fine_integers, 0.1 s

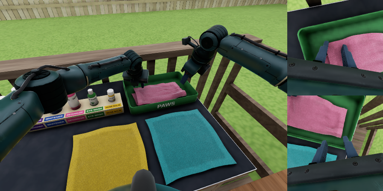R 608 -186 138, 35 11 -93, 68 -71 17, 41. L 680 26 46, 44 -8 -89, -18 -98 0, 34. Base. Head 0 42. Camera 113 0 482, 74 0 -67, 0 -100 0
60815,-18588,13777,28164,11765,5745,4104,68030,2603,4556,30083,-2697,7105,3399,0,0,0,-12,7315

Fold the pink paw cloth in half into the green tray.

58468,-19564,14198,27294,13557,4884,4104,68032,2605,4559,30086,-2696,7108,3399,-7,21,1,-36,7335
